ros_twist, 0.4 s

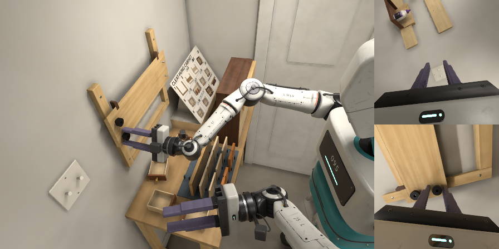R 814 -158 402, 96 -27 1, 11 39 -92, 42. L 593 185 474, 98 19 0, 5 -27 96, 44. Base. Camera 470 421 1040, 13 -70 -70, -99 -7 -11

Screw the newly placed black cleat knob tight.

right_twist: {linear: {x: 0.000, y: -0.002, z: 0.000}, angular: {x: -0.02, y: 0.00, z: 0.00}}
right_gripper: {position: 0.025}
left_twist: {linear: {x: 0.000, y: 0.000, z: 0.000}, angular: {x: 0.00, y: 0.00, z: 0.00}}
left_gripper: {position: 0.044}
cmd_vel: {linear: {x: 0.000, y: 0.000}, angular: {z: 0.000}}
